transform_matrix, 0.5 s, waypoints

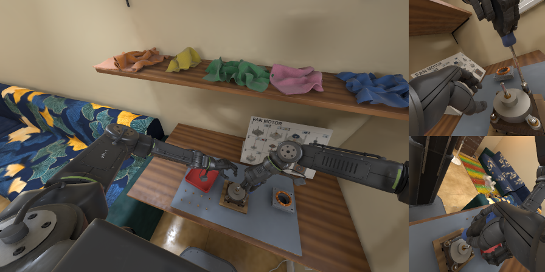R 403 -70 242, 1 -2 -100, -55 83 -2, 22, tips 13 21 105, 20 55 106, 5 56 105, -8 36 47, -18 35 43. L 479 13 151, -1 -51 -86, -53 73 -43, 26, tips 12 -20 104, 20 -59 106, 5 -58 105, -8 -34 55, -18 -33 50. Base. Camera 131 26 754, 66 23 -71, 33 -94 0
right matrix: -0.835 -0.550 0.010 0.403 -0.551 0.835 -0.021 -0.070 0.003 -0.023 -1.000 0.242; gripper: 0.022; thumb: 0.013 0.021 0.105; index: 0.020 0.055 0.106; middle: 0.005 0.056 0.105; ring: -0.008 0.036 0.047; little: -0.018 0.035 0.043
left matrix: -0.845 -0.535 -0.006 0.479 -0.456 0.727 -0.514 0.013 0.279 -0.431 -0.858 0.151; gripper: 0.026; thumb: 0.012 -0.020 0.104; index: 0.020 -0.059 0.106; middle: 0.005 -0.058 0.105; ring: -0.008 -0.034 0.055; little: -0.018 -0.033 0.050
base: 0.000 0.000 0.000

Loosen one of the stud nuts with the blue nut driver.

right matrix: -0.860 -0.511 0.007 0.403 -0.511 0.859 -0.021 -0.068 0.005 -0.022 -1.000 0.250; gripper: 0.007; thumb: 0.014 0.033 0.102; index: 0.018 0.047 0.104; middle: 0.006 0.051 0.104; ring: -0.009 0.035 0.047
left matrix: -0.845 -0.535 -0.006 0.479 -0.456 0.726 -0.515 0.014 0.280 -0.432 -0.857 0.151; index: 0.020 -0.059 0.105; middle: 0.005 -0.059 0.105; ring: -0.008 -0.034 0.056; little: -0.018 -0.033 0.049
